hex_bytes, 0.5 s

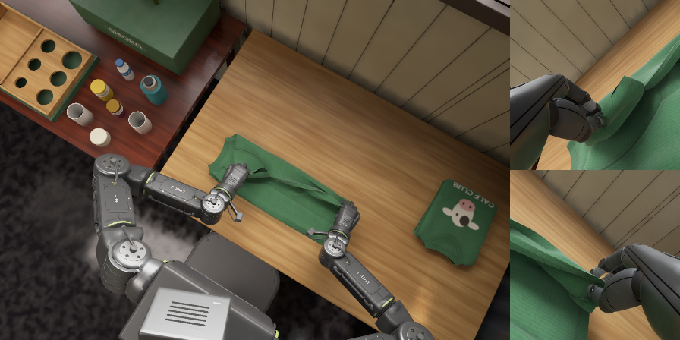R 291 1211 93, 18 94 29, 49 -34 80, 0, tips 14 44 100, 21 51 106, 2 49 105, -10 42 102, -23 44 92. L -29 1188 202, 18 94 30, -49 35 -80, 0, tips 13 -42 101, 17 -47 105, 4 -46 105, -11 -40 102, -23 -41 92. Base. Camera 1248, 0 98 18, 100 0 0

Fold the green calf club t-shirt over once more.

8027A48347BC805802FFF8008008008008008008008008008008008008008008008078C88A682D7F9801FFF800800800800800800800800800800800800800800800800800800
